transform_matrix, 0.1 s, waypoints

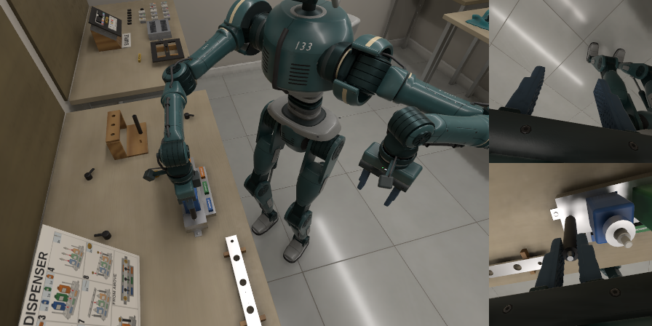R 542 12 964, -1 1 -100, -50 -87 0, 16. L 258 410 1108, 0 -1 -100, 0 -100 1, 60. Base. Camera 771 486 1687, -47 -48 -74, -70 71 -2
right matrix: 0.868 -0.497 -0.014 0.542 -0.497 -0.868 0.013 0.012 -0.019 -0.004 -1.000 0.964; gripper: 0.016
left matrix: 1.000 0.003 -0.003 0.258 0.003 -1.000 -0.007 0.410 -0.003 0.007 -1.000 1.108; gripper: 0.060
base: 0.000 0.000 0.000

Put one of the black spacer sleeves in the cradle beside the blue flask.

right matrix: 0.867 -0.497 -0.013 0.542 -0.497 -0.868 0.013 0.012 -0.018 -0.005 -1.000 0.945; gripper: 0.014
left matrix: 1.000 -0.005 -0.004 0.258 -0.005 -1.000 -0.004 0.410 -0.004 0.004 -1.000 1.108
